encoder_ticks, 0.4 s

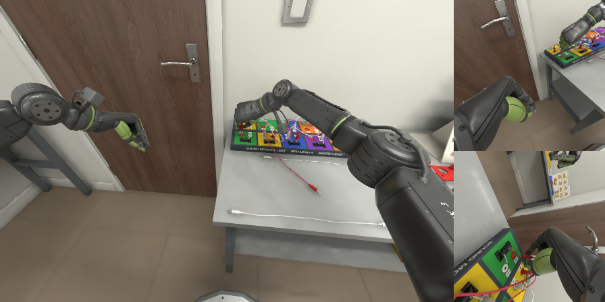R joints 88 11 -84 44 116 -54 -90, 683 6 80, 53 12 -84, -21 98 1, 0, tips 15 36 124, 16 57 125, 7 45 63, -10 43 56, -22 42 51. L joints 100 80 -88 113 95 -58 37, 461 287 142, -3 -39 -92, -100 9 0, 0, tips 14 -38 125, 18 -50 125, 7 -44 73, -10 -41 65, -22 -39 59. Torso joints 240. Base. Head 6 42. Camera 106 11 466, 74 7 -67, 10 -100 0
3052,2172,1092,2546,3362,1434,1024,0,15,36,124,16,57,125,7,45,63,-10,43,56,-22,42,51,3185,2957,1051,3338,3130,1390,2468,0,14,-38,125,18,-50,125,7,-44,73,-10,-41,65,-22,-39,59,240,0,0,2048,2113,2526

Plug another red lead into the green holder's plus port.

3043,2176,1093,2555,3355,1447,1022,0,16,43,122,17,50,123,7,44,64,-10,43,56,-22,41,52,3185,2957,1051,3338,3131,1391,2468,0,15,-42,124,17,-51,125,7,-44,73,-10,-41,65,-22,-39,59,240,0,0,2048,2113,2526
